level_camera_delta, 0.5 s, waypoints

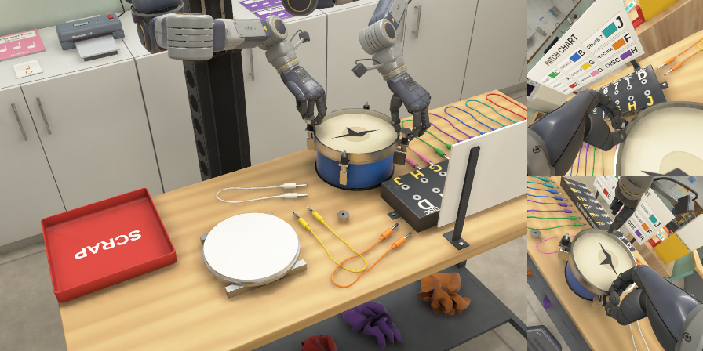R 77 733 1214, -1 100 0, 74 0 -67, 20, tips 17 30 124, 23 64 125, 6 65 125, -10 40 64, -21 39 58. L 305 734 1129, 0 100 1, -69 -1 73, 27, tips 16 -26 124, 24 -68 126, 6 -67 125, -10 -43 56, -22 -42 51. Base. Camera 866, -4 60 80, 100 6 0

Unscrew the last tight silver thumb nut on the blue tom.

R498500499500416500484t498516496i499491497m500492497r500500494l501501495 L500500500499584500502t499501500i500500500m500498500r500501504l501502505 B500500500
